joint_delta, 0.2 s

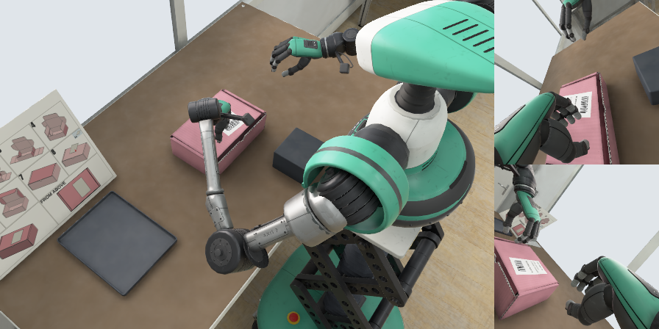R joints 79 90 -102 131 -27 -7 102, 442 -193 176, 46 34 -82, 66 48 58, 23, tips 15 27 124, 21 66 125, 4 66 125, -13 66 121, -28 68 109. L joints 36 34 -33 110 -118 80 160, 452 76 136, 2 0 -100, -43 90 -1, 37, tips 15 -21 125, 21 -72 125, 4 -73 126, -12 -73 121, -28 -75 109. Torso joints 332. Base. Camera -105 747 1164, 34 -49 -80, -80 -60 3

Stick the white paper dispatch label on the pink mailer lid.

R500500500500502500498499t500500500l500500500 L451564580536549481487501t500500500i500500500m500500499r500500500l500500500
